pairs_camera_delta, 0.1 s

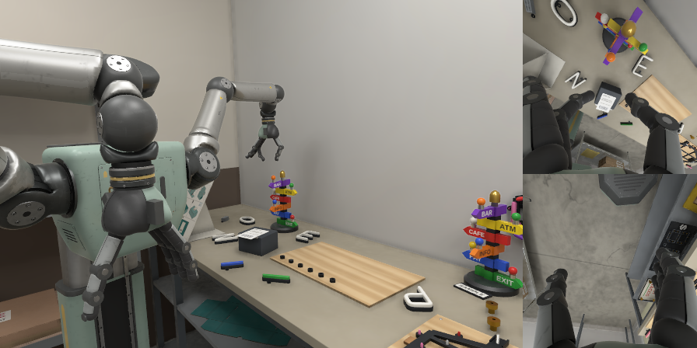R -173 162 497, 4 99 13, 63 -13 77, 126, tips 0 -75 145, 23 74 147, 0 74 147, -23 74 147. L 37 -74 1522, 4 99 12, 94 0 -34, 45, tips 0 32 145, 23 -98 133, 0 -30 146, -23 -98 133. Base. Camera 485, -4 -99 -13

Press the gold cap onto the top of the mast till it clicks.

done
